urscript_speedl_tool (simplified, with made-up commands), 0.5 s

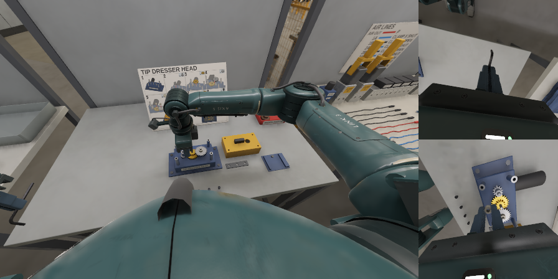R -82 423 297, -1 100 0, -17 0 98, 15. L -459 350 94, 0 100 0, -98 0 -18, 4. Base. Head -10 50. Camera 1398, 0 77 64, 100 0 0

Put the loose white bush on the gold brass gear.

right: speedl(in_tool([-0.028, 0.050, 0.015, 0.00, 0.00, 0.00]), a=5)
right: rq_move(254)
left: speedl(in_tool([0.000, 0.000, 0.000, 0.00, 0.00, 0.00]), a=5)
left: rq_move(254)
set_base([0.000, 0.000, 0.000])
set_head([0.00, 0.00])
